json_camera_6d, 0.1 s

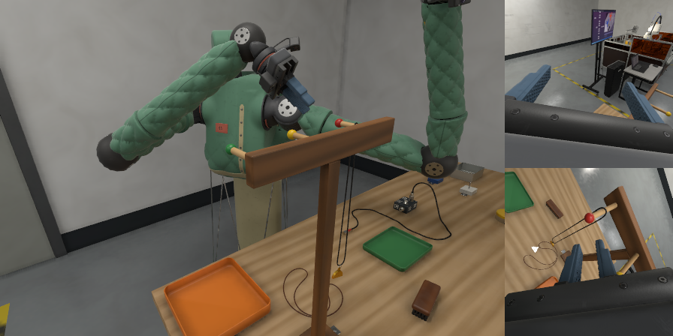R 122 -145 633, 64 75 -16, 15 -33 -93, 22. L 434 -363 523, -20 45 -87, -94 15 30, 110. Camera 652, -4 -92 -38
{"right": {"position": [0.122, -0.145, 0.633], "rotation": [0.754, -0.571, 0.324, 0.150, -0.330, -0.932], "gripper": 0.022}, "left": {"position": [0.434, -0.363, 0.523], "rotation": [-0.266, -0.882, -0.390, -0.942, 0.152, 0.298], "gripper": 0.110}}

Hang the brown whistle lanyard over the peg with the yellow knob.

{"right": {"position": [0.121, -0.132, 0.640], "rotation": [0.752, -0.564, 0.341, 0.183, -0.318, -0.930], "gripper": 0.036}, "left": {"position": [0.434, -0.363, 0.523], "rotation": [-0.266, -0.882, -0.389, -0.942, 0.153, 0.298], "gripper": 0.110}}
